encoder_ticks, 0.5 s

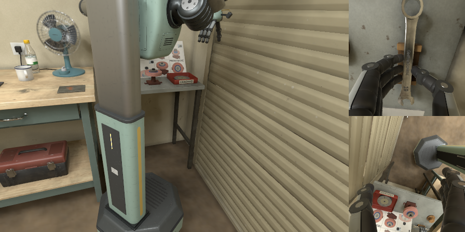R joints -29 142 56 131 -65 40 8, 384 -175 1216, -1 0 -100, -99 16 1, 126, tips 0 -75 145, 23 74 147, 0 74 147, -23 74 147. L joints 93 75 -125 72 -61 12 -38, 415 635 878, -4 -3 -100, 59 80 -5, 13, tips 0 17 144, 23 -14 146, 0 -14 146, -23 -14 146. Torso joints 822. Base. Camera -644 -625 1326, 75 47 -46, 56 -83 6
1717,3668,2687,3544,1313,2502,2139,126,0,-75,145,23,74,147,0,74,147,-23,74,147,3108,2907,623,2865,1350,2185,1617,13,0,17,144,23,-14,146,0,-14,146,-23,-14,146,822,0,0,2048

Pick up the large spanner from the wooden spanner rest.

1717,3668,2686,3544,1312,2502,2138,126,0,-75,145,23,74,147,0,74,147,-23,74,147,3202,3019,692,3093,1210,2076,1745,1,0,0,136,23,-4,143,0,-3,142,-23,-4,142,822,0,0,2048
